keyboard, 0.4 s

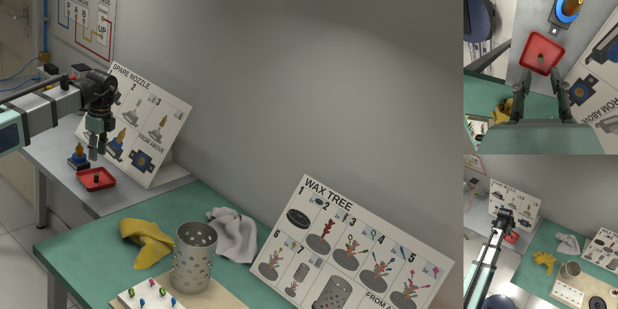R -274 812 1380, 0 100 0, 34 0 94, 36. Camera 922, 8 47 88, 98 -17 0

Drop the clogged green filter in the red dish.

> r11
